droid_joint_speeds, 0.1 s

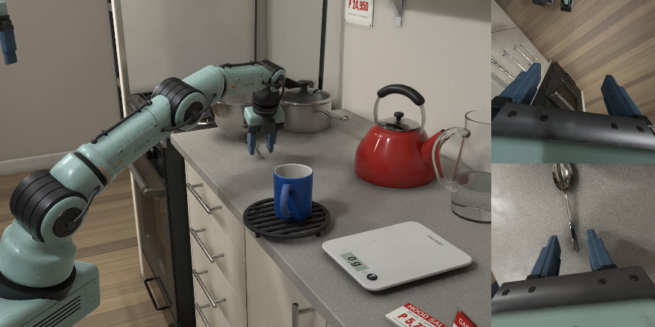R joints 13 47 -2 37 1 73 121, 565 -338 29, 26 22 -94, 64 -77 0, 42. L joints 31 -20 45 87 -7 104 10, 206 174 313, 0 0 -100, 0 100 0, 94. Torso joints 299. Camera -747 -862 545, 85 37 -37, 39 -92 -3

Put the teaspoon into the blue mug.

[0.00, 0.22, 0.02, -0.39, 0.00, 0.21, -0.06, 0.55, 0.00, 0.01, 0.01, 0.00, 0.00, 0.00, 0.00, 0.00, 0.000]
